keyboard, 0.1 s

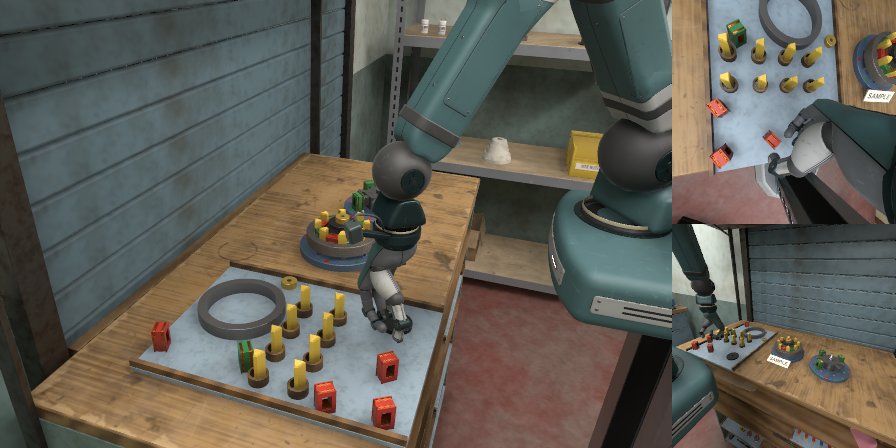R 92 483 601, 27 80 -54, -35 60 72, 13, tips 17 28 120, 17 69 108, 6 43 75. Base. Camera 571, 1 46 89, 100 -3 0

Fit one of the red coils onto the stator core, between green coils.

> f10 s1
